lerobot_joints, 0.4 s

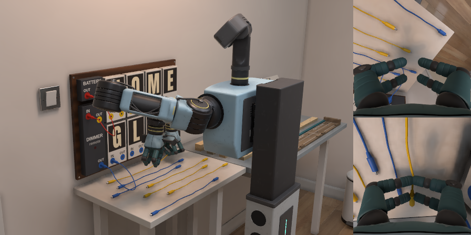R joints 70 37 -88 85 75 -78 54, 511 -174 25, 0 0 -100, 100 -10 0, 0, tips 19 -4 107, 19 6 107, -19 10 106, -19 -10 106. L joints 113 46 -122 137 89 -77 23, 321 173 129, 1 15 -99, -46 88 13, 18, tips 19 17 109, 19 -17 109, -19 -17 109, -19 17 109. Torso joints 705. Base. Camera -684 1263 741, 61 -75 -27, -77 -63 1
{"right_j1.pos": 70.1, "right_j2.pos": 37.3, "right_j3.pos": -88.1, "right_j4.pos": 84.6, "right_j5.pos": 74.8, "right_j6.pos": -78.4, "right_j7.pos": 54.3, "right_grip.pos": 0, "right_thumb_x.pos": 18.6, "right_thumb_y.pos": -3.8, "right_thumb_z.pos": 106.7, "right_index_x.pos": 18.6, "right_index_y.pos": 5.9, "right_index_z.pos": 107.0, "right_middle_x.pos": -18.6, "right_middle_y.pos": 9.6, "right_middle_z.pos": 106.2, "right_ring_x.pos": -18.6, "right_ring_y.pos": -10.1, "right_ring_z.pos": 106.3, "left_j1.pos": 112.7, "left_j2.pos": 46.5, "left_j3.pos": -121.8, "left_j4.pos": 136.6, "left_j5.pos": 88.8, "left_j6.pos": -77.4, "left_j7.pos": 23.5, "left_grip.pos": 16, "left_thumb_x.pos": 18.6, "left_thumb_y.pos": 17.3, "left_thumb_z.pos": 109.2, "left_index_x.pos": 18.6, "left_index_y.pos": -16.6, "left_index_z.pos": 109.2, "left_middle_x.pos": -18.6, "left_middle_y.pos": -17.2, "left_middle_z.pos": 109.2, "left_ring_x.pos": -18.6, "left_ring_y.pos": 17.1, "left_ring_z.pos": 109.2, "t1.pos": 704.5, "forward.pos": 0.0, "left.pos": 0.0, "turn_left.pos": 0.0}

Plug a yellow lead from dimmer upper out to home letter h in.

{"right_j1.pos": 74.3, "right_j2.pos": 52.3, "right_j3.pos": -86.9, "right_j4.pos": 99.8, "right_j5.pos": 78.7, "right_j6.pos": -82.7, "right_j7.pos": 57.6, "right_grip.pos": 0, "right_thumb_x.pos": 18.6, "right_thumb_y.pos": 8.9, "right_thumb_z.pos": 94.1, "right_index_x.pos": 18.6, "right_index_y.pos": -14.0, "right_index_z.pos": 86.9, "right_middle_x.pos": -18.6, "right_middle_y.pos": -9.5, "right_middle_z.pos": 87.4, "right_ring_x.pos": -18.6, "right_ring_y.pos": 9.4, "right_ring_z.pos": 87.4, "left_j1.pos": 103.8, "left_j2.pos": 24.3, "left_j3.pos": -115.2, "left_j4.pos": 124.1, "left_j5.pos": 90.9, "left_j6.pos": -73.4, "left_j7.pos": 47.6, "left_grip.pos": 16, "left_thumb_x.pos": 18.6, "left_thumb_y.pos": 16.9, "left_thumb_z.pos": 109.7, "left_index_x.pos": 18.6, "left_index_y.pos": -17.5, "left_index_z.pos": 108.8, "left_middle_x.pos": -18.6, "left_middle_y.pos": -17.3, "left_middle_z.pos": 109.3, "left_ring_x.pos": -18.6, "left_ring_y.pos": 18.0, "left_ring_z.pos": 108.8, "t1.pos": 704.6, "forward.pos": 0.0, "left.pos": -0.1, "turn_left.pos": 0.0}
